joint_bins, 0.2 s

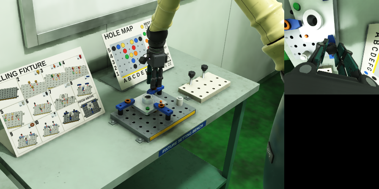R joints 140 20 -37 110 23 -28 -88, 539 -641 106, 0 0 -100, 44 -90 0, 29. Torso joints 699. Camera 488 776 913, 6 -85 -53, -100 -9 3

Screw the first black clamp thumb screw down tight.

125 124 125 129 142 126 150 1 128
